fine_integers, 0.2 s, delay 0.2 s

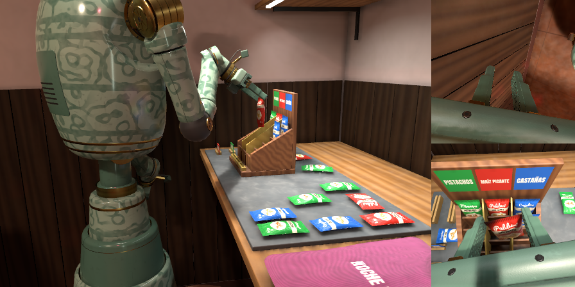R 470 -178 1071, 67 -42 -62, -41 -90 16, 53. L 205 230 646, 16 58 -80, -57 -61 -56, 26. Base. Camera -414 -1008 1179, 62 75 -22, 77 -64 -2
47024,-17838,107080,25248,-4484,11561,5344,20540,23003,64614,-23573,8128,525,2622,0,0,0

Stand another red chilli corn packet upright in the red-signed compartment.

48375,-17427,107172,25008,-7171,12940,5145,20523,22987,64621,-23571,8127,523,2622,3,3,5
